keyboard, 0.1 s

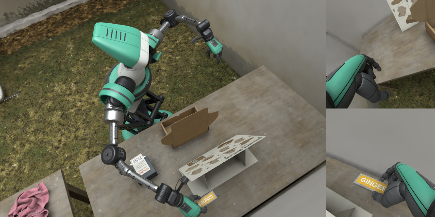R 37 1078 156, 43 84 32, 58 1 -81, 17, tips 19 27 124, 14 72 125, 7 45 62, -10 43 56, -22 42 50. L 188 1017 977, 1 100 1, -68 0 73, 36, tips 15 -11 124, 15 -82 125, 6 -44 75, -10 -41 66, -21 -39 60. Base. Camera 2049, -11 84 53, 99 13 0

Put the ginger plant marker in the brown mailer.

R> x15 L> x1 B -8 17 -2.7
